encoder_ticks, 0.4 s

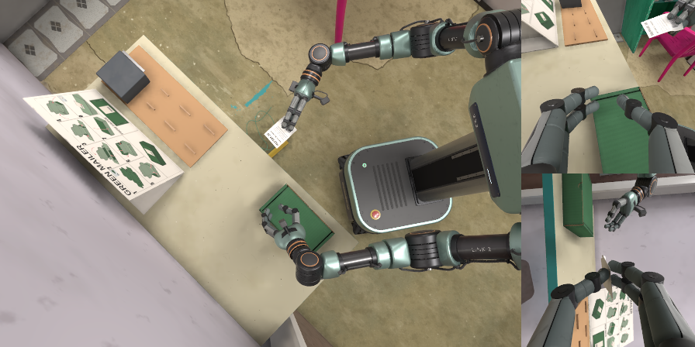R joints 1 23 77 117 -59 -102, 544 -211 994, 59 81 -5, 3 4 100, 0, tips 0 -6 143, 12 8 146, -12 8 147. L joints 32 -4 66 43 -82 18, 633 42 989, 22 -71 -67, -96 -29 0, 24, tips 0 21 145, 12 -21 147, -12 -20 146. Torso joints 841. Base. Camera 692 86 2337, -3 -12 -99, -98 19 0
2056,2306,2924,3376,1375,891,0,0,-6,143,12,8,146,-12,8,147,2411,2008,2794,2533,1119,2253,24,0,21,145,12,-21,147,-12,-20,146,841,0,0,2048

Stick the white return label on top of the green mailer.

2058,2306,2920,3377,1373,890,0,0,-3,142,12,6,145,-12,7,146,2413,2007,2790,2532,1120,2252,24,0,21,145,12,-21,147,-12,-21,146,841,-33,44,2040
